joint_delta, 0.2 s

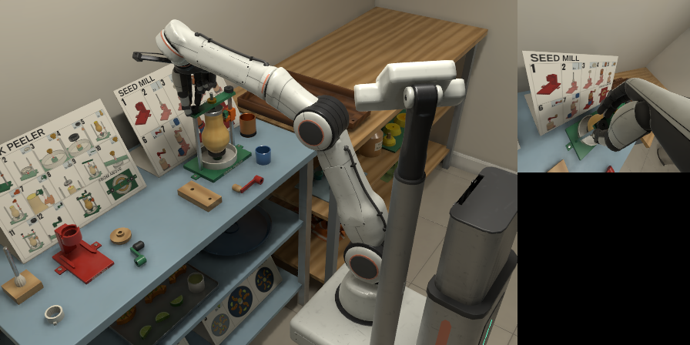R joints -7 19 60 -64 98 35, 713 -32 250, 5 0 -100, 53 -85 3, 38, tips 21 38 177, 34 95 178, 8 99 179, -14 58 93, -30 55 85. Torso joints 334. Base. Camera -325 853 985, 53 -60 -59, -77 -64 -4

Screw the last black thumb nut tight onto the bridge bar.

R499516442466569454487t500500500i500500500m498479491r500500500l500500500 B499500499
